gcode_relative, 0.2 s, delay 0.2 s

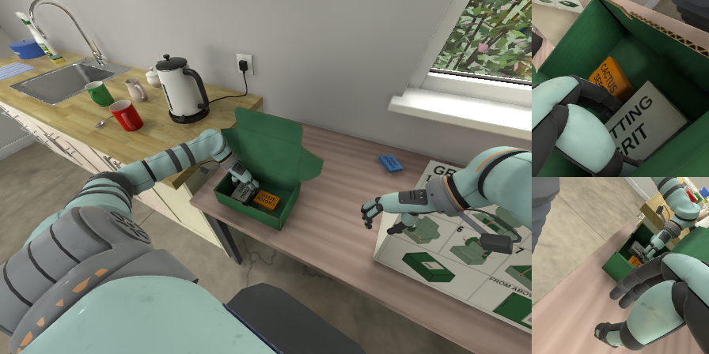R 377 -40 1013, -11 -2 -99, -13 99 -1, 28, tips 12 19 104, 18 60 105, 3 60 105. L 393 358 839, 0 0 -100, -13 99 0, 56, tips 13 -2 104, 18 -70 106, 3 -71 105. Base. Head 34 46. Camera 103 46 1407, 51 38 -77, 55 -83 -5

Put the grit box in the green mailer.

T1 G91 G1 X0.0 Y0.0 Z0.0 A0.0 B0.0 C0.0 S28.8
T2 G91 G1 X0.0 Y0.0 Z0.0 A0.0 B0.0 C0.0 S75.4
T2 M100 (thumb) 0.0 6.7 0.0
T2 M100 (index) 0.0 -8.4 0.0
T2 M100 (middle) 0.0 -9.3 0.0
